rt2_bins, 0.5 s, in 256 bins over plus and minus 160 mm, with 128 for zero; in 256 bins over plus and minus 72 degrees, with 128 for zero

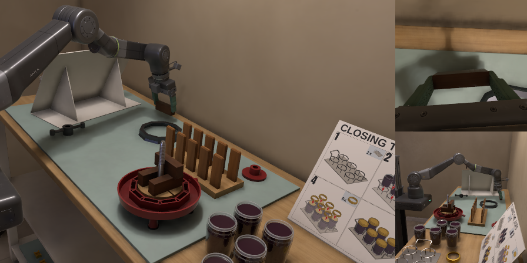R 836 198 71, 25 3 -97, 13 -99 0, 91. Base. Camera -44 -929 600, 63 66 -40, 75 -66 10

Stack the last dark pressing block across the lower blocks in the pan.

0 57 65 146 128 128 126 67 128 128 128
